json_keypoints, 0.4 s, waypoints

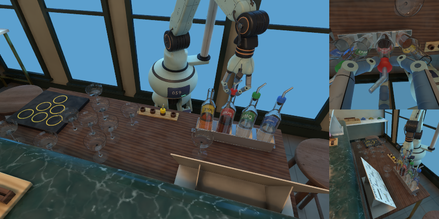R 477 100 270, 1 -1 -100, -89 -46 0, 21, tips 0 -17 146, 16 10 145, -18 10 146. Base. Camera 1044 -299 714, -75 16 -64, 21 98 -1
{"arm": {"points": [475.7, 100.8, 389.9, 495.0, 109.5, 270.0, 458.3, 90.7, 269.8], "thumb": [0.0, -16.7, 146.1], "index": [15.9, 10.0, 145.5], "middle": [-17.6, 10.1, 145.7]}, "base": [0.0, 0.0, 0.000]}

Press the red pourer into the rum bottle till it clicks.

{"arm": {"points": [475.3, 101.0, 391.7, 488.2, 106.2, 271.8, 464.8, 94.2, 271.7], "thumb": [-0.5, -1.7, 138.6], "index": [-2.1, -0.5, 134.0], "middle": [1.9, -1.4, 133.7]}, "base": [0.0, -0.1, 0.000]}
